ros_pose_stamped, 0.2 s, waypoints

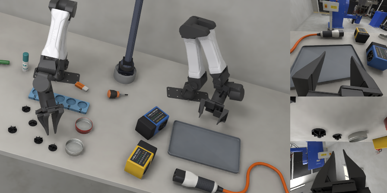R 431 -280 64, 73 36 -58, -45 89 -2, 26. L 291 345 107, 87 -37 -33, -41 -91 -8, 75. Camera 1577 -214 1467, -70 15 -70, 0 98 20
right_pose: {position: {x: 0.4307, y: -0.2798, z: 0.0637}, orientation: {x: -0.213, y: 0.864, z: 0.097, w: 0.446}}
right_gripper: {position: 0.0260}
left_pose: {position: {x: 0.2913, y: 0.3446, z: 0.1071}, orientation: {x: 0.790, y: -0.196, z: 0.574, w: 0.089}}
left_gripper: {position: 0.0750}

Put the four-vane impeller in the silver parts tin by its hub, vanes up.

right_pose: {position: {x: 0.4325, y: -0.2781, z: 0.0567}, orientation: {x: -0.213, y: 0.867, z: 0.096, w: 0.440}}
